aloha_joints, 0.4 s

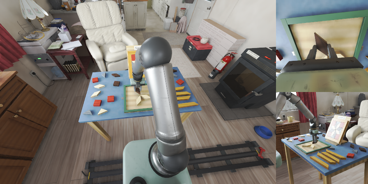R joints -16 34 -7 106 6 39 5, 538 91 52, 2 0 -100, 0 -100 0, 37. Torso joints 463. Base. Camera 8 142 688, 62 -6 -78, -10 -99 0
[-0.277, 0.594, -0.122, 1.858, 0.106, 0.677, 0.093, 0.34, 0.463, 0.000, 0.000, 0.000]

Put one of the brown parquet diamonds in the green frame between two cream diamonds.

[-0.275, 0.622, -0.117, 1.868, 0.110, 0.640, 0.091, 0.29, 0.463, 0.000, 0.000, 0.000]
